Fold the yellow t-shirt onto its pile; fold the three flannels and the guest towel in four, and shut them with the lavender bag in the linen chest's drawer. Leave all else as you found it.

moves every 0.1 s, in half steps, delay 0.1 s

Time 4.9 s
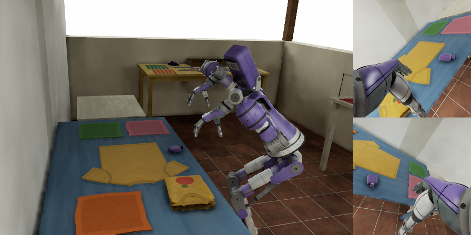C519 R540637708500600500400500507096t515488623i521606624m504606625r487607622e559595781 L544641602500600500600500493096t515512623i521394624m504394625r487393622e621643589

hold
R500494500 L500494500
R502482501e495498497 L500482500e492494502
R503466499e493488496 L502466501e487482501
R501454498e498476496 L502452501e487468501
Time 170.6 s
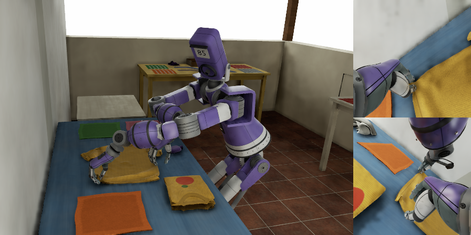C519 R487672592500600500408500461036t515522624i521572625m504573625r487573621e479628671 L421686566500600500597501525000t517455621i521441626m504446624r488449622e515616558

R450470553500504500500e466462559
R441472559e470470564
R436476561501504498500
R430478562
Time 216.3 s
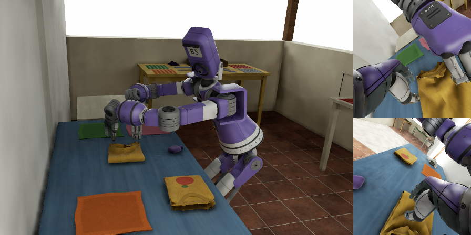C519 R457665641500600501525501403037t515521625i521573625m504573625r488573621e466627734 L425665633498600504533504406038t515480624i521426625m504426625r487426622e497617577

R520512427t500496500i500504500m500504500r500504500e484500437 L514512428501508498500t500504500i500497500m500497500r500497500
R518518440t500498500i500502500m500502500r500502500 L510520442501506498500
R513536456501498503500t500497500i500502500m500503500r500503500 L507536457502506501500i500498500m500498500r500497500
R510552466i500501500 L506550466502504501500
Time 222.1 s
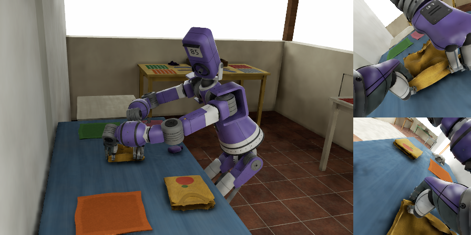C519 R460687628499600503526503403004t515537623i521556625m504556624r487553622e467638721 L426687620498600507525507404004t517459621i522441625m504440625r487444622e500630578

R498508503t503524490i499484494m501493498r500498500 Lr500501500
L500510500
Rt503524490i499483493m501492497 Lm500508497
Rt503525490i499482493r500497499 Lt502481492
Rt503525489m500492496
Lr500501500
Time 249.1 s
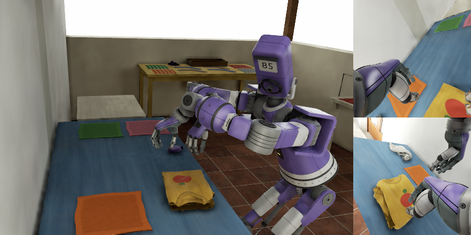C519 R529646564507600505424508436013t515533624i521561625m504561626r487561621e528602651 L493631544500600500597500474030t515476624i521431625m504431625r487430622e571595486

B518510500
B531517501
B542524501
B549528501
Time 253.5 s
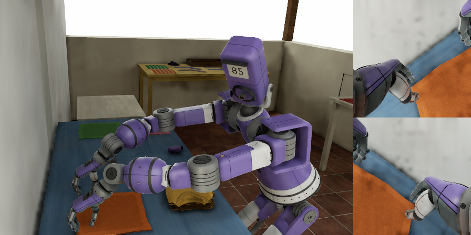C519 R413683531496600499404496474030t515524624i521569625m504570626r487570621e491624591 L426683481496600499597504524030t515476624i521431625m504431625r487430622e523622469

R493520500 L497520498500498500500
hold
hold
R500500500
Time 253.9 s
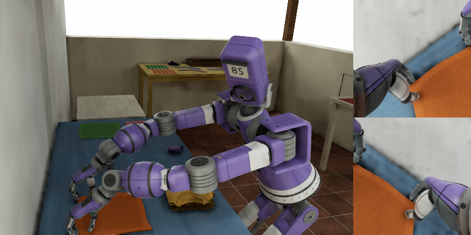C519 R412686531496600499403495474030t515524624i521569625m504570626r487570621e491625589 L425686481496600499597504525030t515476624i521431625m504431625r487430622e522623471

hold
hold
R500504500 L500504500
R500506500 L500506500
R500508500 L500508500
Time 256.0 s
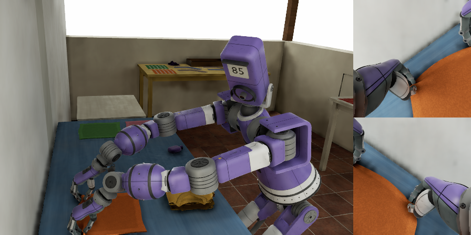C519 R412688531495600498404495474005t516541621i521560624m504562624r487561621e492626589 L425688481495600499597505525004t516458620i521440624m504438624r487439622e523624471

R503510502t500506498i499494498m500496499r500498500 Lt500495499i500506499m500504500r500503500
R503510502t500507498i499493498r500498500 L506510499
R503510502 Li499506498m500503499
Rm501496499 L506512499t500494498i499507498m500504499r500502500
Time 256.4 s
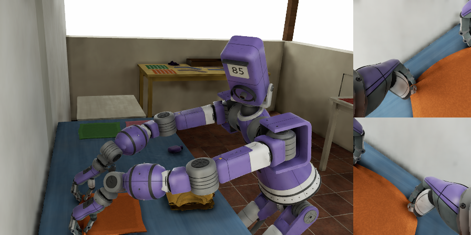C519 R413688531495600498404495474004t516542621i521561624m504562624r487558621e492626590 L426688481495600499597505525001t517457621i521440624m504440624r487441622e523624470

R505512503i500492498r500499500 Lr500502500
Rm500495499 L506512499i500508498
R505510503t501507497
Ri500491498r500499500 Lt500494498
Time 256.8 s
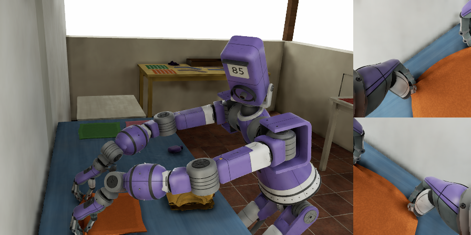C519 R413688531495600498404494474003t516543622i521561625m504561625r487557621e492626591 L426688482495600499597505525000t517456621i521441625m504441624r487444622e523624469

L504510498r500501500
R501512503 Lm500503499
Rm501496499 L503512499
hold
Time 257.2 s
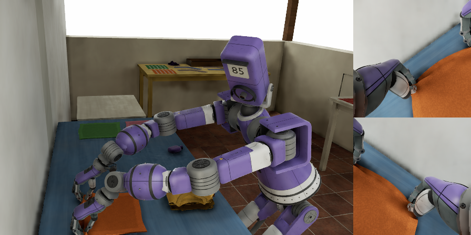C519 R413688531495600498404494474003t516542622i521560625m504560625r487556621e492626591 L427688482495600499597505525000t517456621i521441625m504442624r487445622e524624469

Rt500509497m500496499 Lt500493497i499508497
Rr500499500
hold
R502510501i499491497m500495499 L504510498t500493498
R503502502 L504502498
R505492503 L506492499
R507482504t501509497r500499500 L508482498500498500500i500509497r500501500
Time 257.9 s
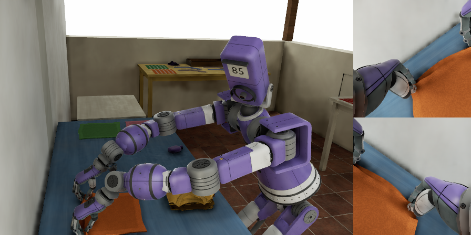C519 R414687532495600499404495474002t516542622i521559625m504559625r487555621e491626592 L427687481496600499597504525000t516456621i521440625m504442624r487445622e524624468

R509474504502502501500i500491497 L510472499501498503500m500503499
R514468504501502503500t501510497 L513466502499500504500
R517468504499500504500m501495498 L517466504
R518466505497500505500t501510496i499490497 L519466503498500506500t500493497i499510497
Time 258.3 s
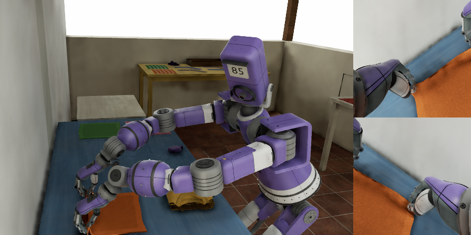C519 R417681532493600499403493475001t516543622i521560625m504559626r487554621e491623597 L430681482493600498596507526000t517456621i521440625m504443624r487446622e526620463

R520468506498500506500r500499500 L520470506498500506500
R523472506498500506500 L523472506497500508500
R523476506498500506500 L522476507497500508500t500492497m501503499
R518482505498500506500 L518482505498500506500r500501500
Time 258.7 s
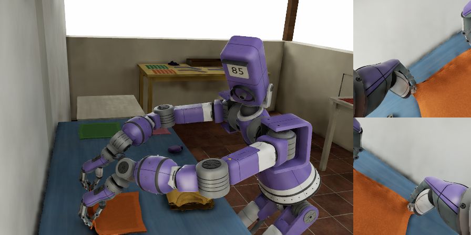C519 R421674533488599497404488475001t516542622i520559625m504559626r487553621e491621604 L434675483487599496596513526000t516456621i521441625m504443624r487446622e530618456

R512488503498500506500 L512488503499500504500
R506494502 L507494500
hold
R500500500
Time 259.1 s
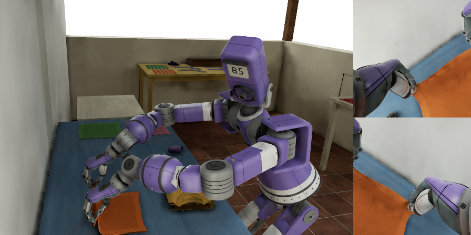C519 R422673534486599497404485475001t516543622i520559625m504559626r487553621e491621607 L436673483485599496595515526000t517456622i521441625m504443624r487447622e532617454

hold
hold
R508494503e499490509 L508494503e503490495
R517486504498500503500 L517488507499500502500e508488488
R526480508498500506500 L526480508498500506500e516488479
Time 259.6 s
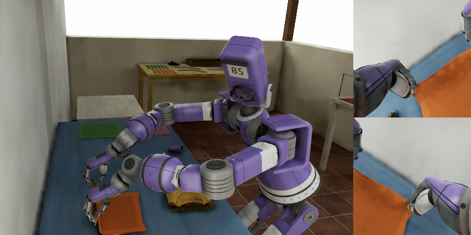C519 R424671534485599496404484475001t516543622i520559625m504559626r487553621e491619609 L437672484485599496595516526000t517456622i521441625m504443624r487447622e532616453

R532478509498498506500 L532478509497500508500
R539480509497498508500 L538480511497500508500m500503499
R543482512497500508500 L543482512497500508500
R544490513497500508500 L544488513498500506500
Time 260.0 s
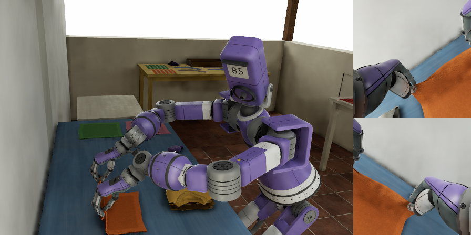C519 R432667536479598494406478475001t516543622i520559625m504559626r487553621e493619616 L445667486479598494594522525000t517456622i521441625m504444624r487447622e537615448

R544498513498500506500 L544496513498500506500
R544508513498500506500 L544508513498500506500
R546516511498500506500e509508526 L547518512498500506500e521510483
R544524513498500506500 L544524513498502506500e519512486
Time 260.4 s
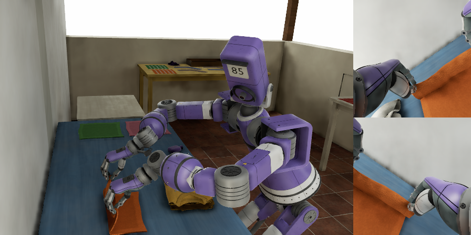C519 R441668539474596493407473475001t516543622i520559625m504559626r487553621e495621622 L455668489474596493593527525000t517456622i521441625m504444624r487447622e542617443

R543530512499500504500 L543528512498502506500e517516489
R538532511499500504500 L539532509499500504500
R537534510499500504500 L537536510
R533536508499500504500 L532536509498500503500
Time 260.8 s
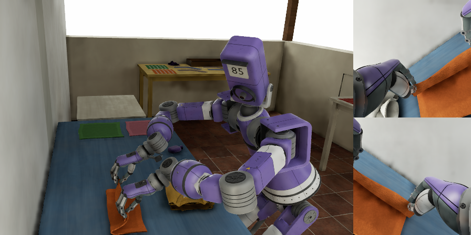C519 R450674541470595492408469476001t516543622i520559626m504559626r487553621e497625626 L463674491470595493592531524000t517456621i521441625m504444624r487447622e545621441

R529538507499500504500 L529538507498500503500
R524540507 L524540507499500504500i500510497
R520536506499500502500 L520536506
R514530504499500502500 L515530503
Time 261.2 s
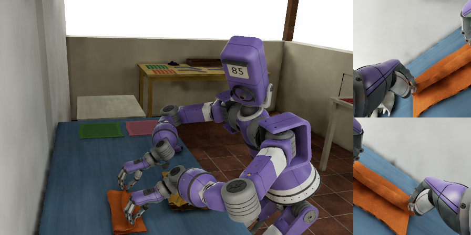C519 R455682542468594491409467476001t516543622i520559626m504559626r487553621e499630627 L468682492468594492591533524000t517456622i521441625m504444624r487447622e548627441

R509522504 L509522501
R504514501e500502500 L504514501t500491497
L502504501499500502500e496498502
hold
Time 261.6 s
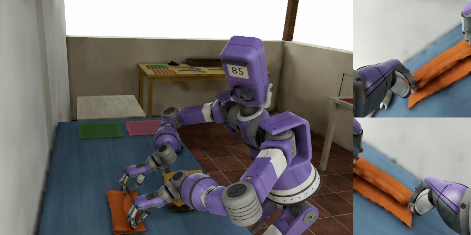C519 R456685543467594491409466476001t516543622i520559626m504559626r487553621e500632627 L470685492467594491591534524000t517456622i521441625m504444625r487447622e548628441

Li499511496r500501500
Lm500504499
Rt500505498i500493497m500496498r500502500 Lt499496498i499508497m500502499r500498500
R500498500t500496501i500498499m500500499r500505500 L498500499501500498500t499504501i500503499m500498500r500494500
R500498500501500498500t499489502i501503500m500504500r500510500 Lt498512503i500497500m500493501r500491499
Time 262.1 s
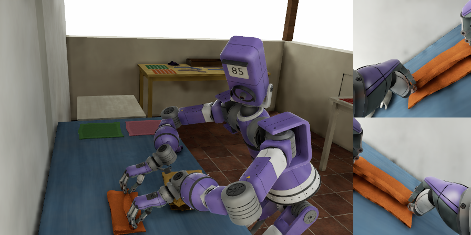C519 R456685543467594491409466476002t516542622i521559625m504559625r487555621e500631627 L470685492467594491591534524000t516457622i521441625m504444625r487445622e548628441

R502500501501500496500i500502500m500503500r500507500 L500500500501500496500i500498500m500495501r500494500
R502500501502500494500t499487501i500507500m500506500r500507500 L502500501502500494500t499514501i500493500m500493500r500492500
R503498502503500492500t500495501i500503500m500502500r500502500 L502498501503500492500t500504500i500498500m500499500r500498500
R506498502502500489500t500496500i500504500m500504500r500504500 L503498499502500489500t500505500i500496500m500496500r500495500
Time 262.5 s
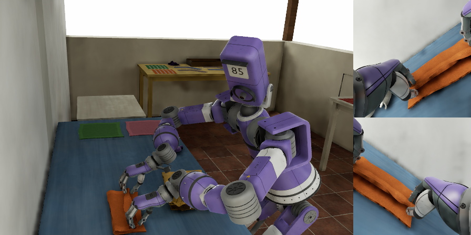C519 R457685543471596492408470475020t515529624i521564625m504564625r487564621e499631627 L470685493471595493592530524020t515471624i521436625m504436625r487436622e548627441

R507500500502500489500 L504498501503500488500t500502500
R509500501504500486500t500499500 L506500502506500484500
R511500502505500482500 L508500503505500482500i500499500
R513500502506500477500 L511500505506500477500
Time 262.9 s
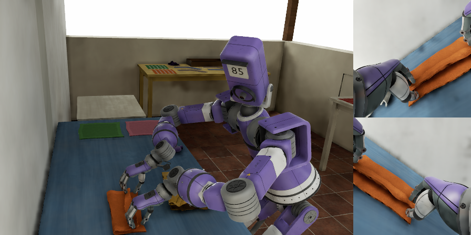C519 R459685543480598495406479475023t515528624i521566625m504566625r487567621e499629627 L471685493480598495595520525024t515473624i521434625m504434625r487433622e547625441

R518500502507500476500 L515500510507500476500
R522500503508500474500e491480492 L519502511508500474500e489480505
R524500504508500474500e492482490 L521502512508500474500
R527502503507500476500e494486494 L522500510507500476500
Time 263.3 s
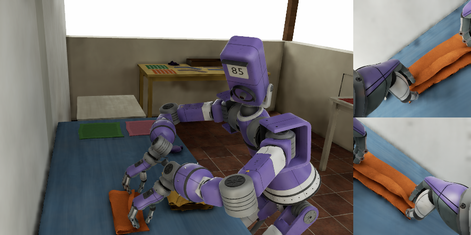C519 R464685544500600500403500474024t515528624i521566625m504567625r487567621e497625625 L476685495500600500597500526024t515473624i521434625m504434625r487433622e545621442

R528502502504500479500 L526502512504500479500
R532500502505500482500 L527500513503500481500
R532498502506500484500 L527498513505500482500
R525494502503500488500 L521496509503500488500
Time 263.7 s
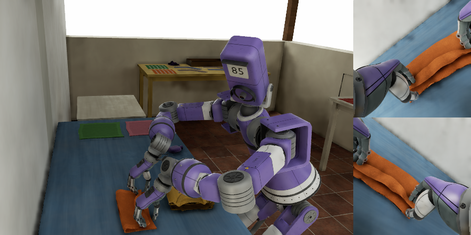C519 R470685545512599503404512474024t515528624i521566625m504567625r487567621e497624625 L481685498513599503596487525024t515473624i521434625m504434625r487433622e544620442

R512488503 L509488504502502494500
R501468506500496500500 L502468497500508500500
R494446508499492504500 L497446491499514504500
R489428509498492506500e502460518 L493428486499518509500e516460484
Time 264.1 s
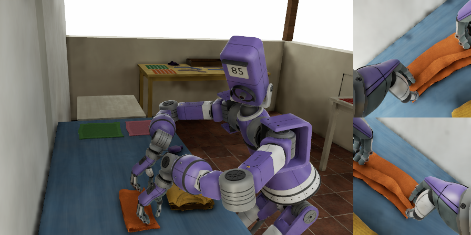C519 R472678546514599504405515472024t515528624i521566625m504567625r487567621e497621627 L483679497516599503597484520024t515473624i521434625m504434625r487433622e545616441

R487424508497492508500 L489424483499518509500
R484432509497492508500 L488432485499516509500
R488450507498494506500 L490452486498512506500
R492474504499496504500 L493472493499506504500
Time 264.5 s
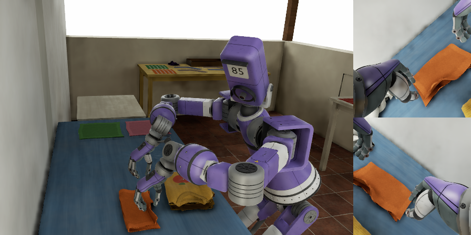C519 R470666548509600503406510467024t515528624i521566625m504567625r487567621e497615630 L481666495510599501599490510024t515473624i521434625m504434625r487433622e548610438

R497492501
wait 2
R500500500
Rt500497500i500503500m500503500r500503500
R502500494500496500500t500496500i500504500m500504500r500504500 L501500496
R502500487499490502500 L499498490
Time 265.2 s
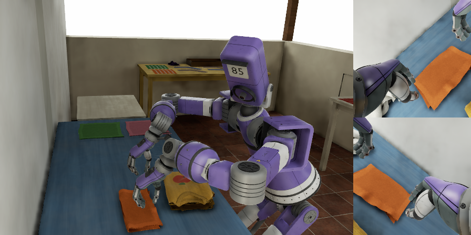C519 R469664548508600503406508466026t515526624i521568625m504568625r487568621e498614630 L480664494509600501599491508024t515473624i521434625m504434625r487433622e550609437

R504500476499484502500 L498494484501500503500
R503502471499480502500 L499492480
R504502464499476502500 L501492477499500504500
R505502463498474503500 L501490474499498504500
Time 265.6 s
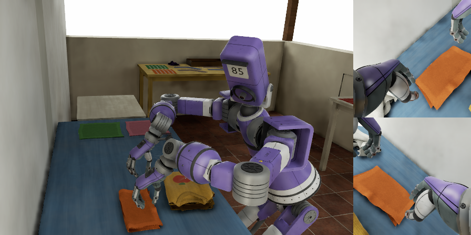C519 R469664543506600503411507454032t515524624i521570625m504571625r487571621e496615627 L480663490508600501599492508024t515473624i521434625m504434625r487433622e553609435

R505500463498472503500e492494483 L499490473
R507502461499472502500 L499488473501498503500
R507502461497472501500 L500488471499498504500
R504504462496472502500 L500486471e521488490
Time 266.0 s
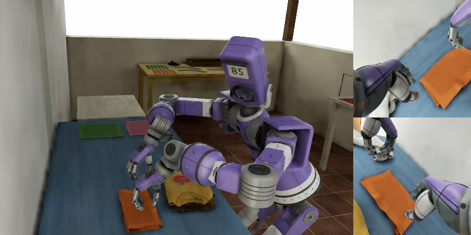C519 R471664536504600504421506439032t515524624i521570625m504571625r487571621e495614624 L480661486505600501599495509024t515473624i521434625m504434625r487433622e556609434

R505504463498472503500 L500486471499498502500
R505504463499474502500 L498486470499498502500
R505506463497472501500 L498488470501498503500
R504504464497472501500 L498486470501496503500
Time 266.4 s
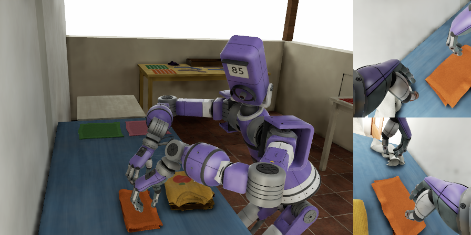C519 R472665526502600503436503423032t515524624i521570625m504571625r487571621e493615619 L480657478503600501599497511024t515473624i521434625m504434625r487433622e561607431

R506506466497472501500 L500486471499496502500
R506506466497472501500 L498484470499496502500
R505506463497472501500 L498484470
R505506463499474502500 L498482467499498502500
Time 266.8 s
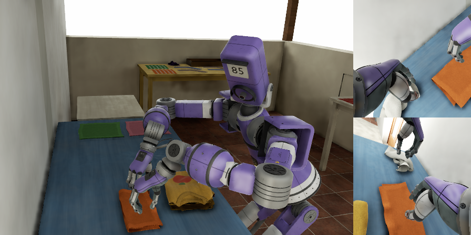C519 R473666519501600501454502411032t515524624i521570625m504571625r487571621e492616614 L479654472501600500599499514024t515473624i521434625m504434625r487433622e564606430

R506508466499474502500 L498482467499496502500
R506508466497472501500 L499482468
R505508467497472501500 L499484468500496500500
R505508463497472501500 L498482467
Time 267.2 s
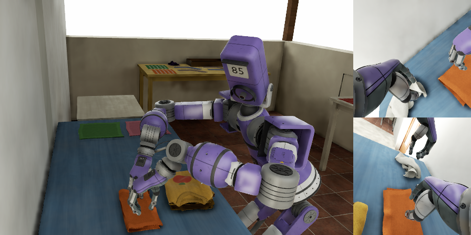C519 R474668512500600501470501405032t515524624i521570625m504571625r487571621e491618609 L479651466500600500599500515024t515473624i521434625m504434625r487433622e567606429

R504514464497472501500 L498482467500496500500
R505520467498472499500 L498482467500496500500
R505528467500472500500e499514461 L499480466500494500500
R506532466499472502500e500516460 L499478466e511488498
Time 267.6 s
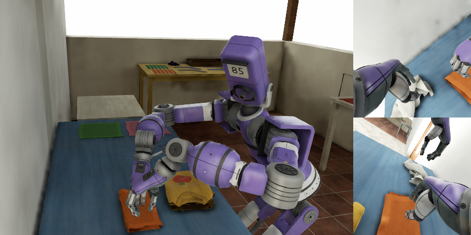C519 R475671504501600499493499400032t515524624i521570625m504571625r487571621e491621600 L478647459501600500598499519024t515473624i521434625m504434625r487433622e569605428

R506540466499472502500 L497478465500494500500
R507544468498472499500 L497478465499494502500
R504542472498474499500 L498478467500494500500
R505538474499478502500 L498480470500494500500
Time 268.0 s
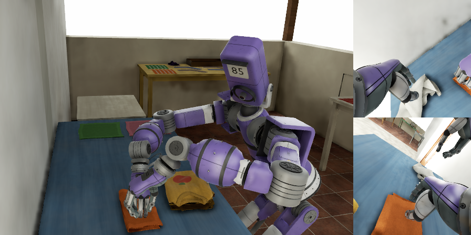C519 R476678498501600499511499401032t515524624i521570625m504571625r487571621e491626592 L478643452500600500597500522024t515473624i521434625m504434625r487433622e571603428

R504530479499482502500 L498484477
R503522485500488500500 L501490484500498500500
R500512493500494500500 L501494491
L499498497
